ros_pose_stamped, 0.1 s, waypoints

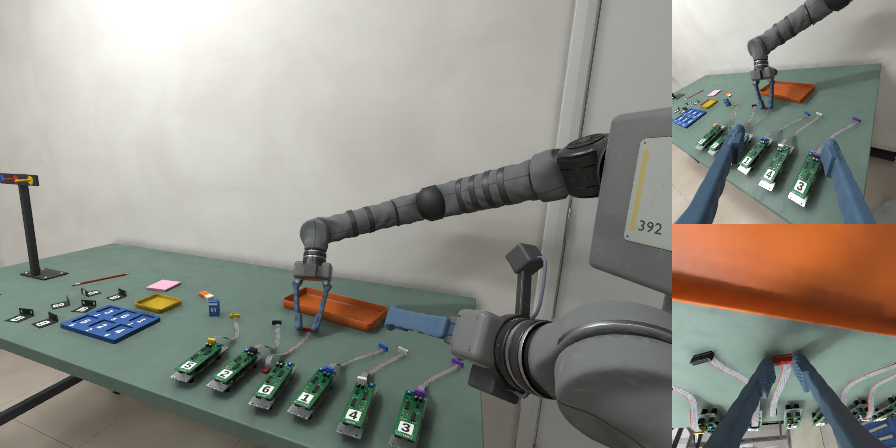R 613 -398 21, 11 49 -86, -97 22 0, 24. L 450 -14 202, 17 -92 -36, -91 0 -42, 100. Camera 626 400 430, -10 -98 -18, -100 9 2
right_pose: {position: {x: 0.6132, y: -0.3984, z: 0.0213}, orientation: {x: -0.601, y: 0.756, z: 0.163, w: 0.203}}
right_gripper: {position: 0.0238}
left_pose: {position: {x: 0.4497, y: -0.0136, z: 0.2020}, orientation: {x: 0.495, y: -0.661, z: 0.506, w: 0.249}}
left_gripper: {position: 0.1000}

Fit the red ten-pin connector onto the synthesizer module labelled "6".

right_pose: {position: {x: 0.6129, y: -0.3987, z: 0.0217}, orientation: {x: -0.599, y: 0.758, z: 0.158, w: 0.205}}
right_gripper: {position: 0.0001}
